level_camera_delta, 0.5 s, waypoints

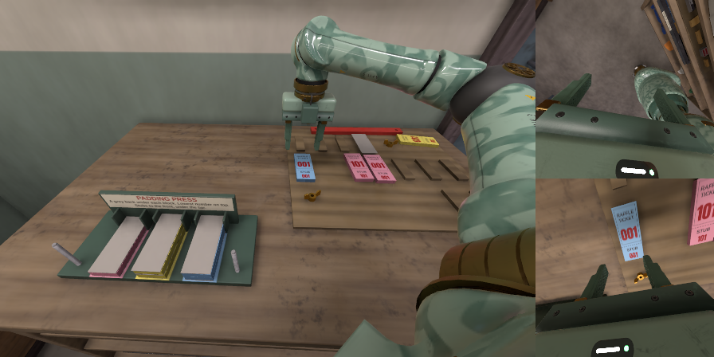R 88 276 443, -1 100 0, 100 1 -3, 62. L -436 327 -175, 0 100 0, 80 0 60, 110. Base. Head -37 41. Camera 385, 0 66 75, 100 0 0

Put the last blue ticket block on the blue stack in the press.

R517542521501500499500 L500500500 B500500500
